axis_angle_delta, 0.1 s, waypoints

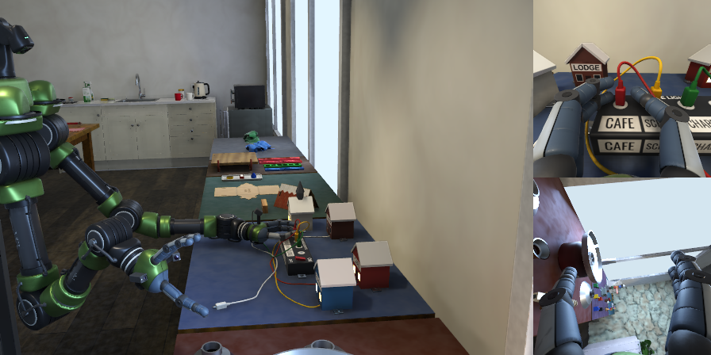R 455 -595 222, 70 -70 12, -8 8 99, 126, tips 0 -75 146, 12 74 147, -12 74 147. L 851 15 63, 98 -19 2, -18 -98 -8, 23, tips 0 21 146, 12 -19 147, -12 -19 147. Camera 369 -1472 622, 25 94 -23, 96 -26 -2

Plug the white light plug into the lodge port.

right position: 0.0 0.0 -0.1; rotation: -0.38 0.82 0.43 0.4; index: 0.0 0.0 0.0; middle: 0.0 0.0 0.0
left position: -0.2 0.0 0.0; rotation: 0.08 0.99 -0.07 0.3; gripper: 2.6; thumb: 0.0 0.3 0.0; index: 0.0 -0.3 0.0; middle: 0.0 -0.3 0.0
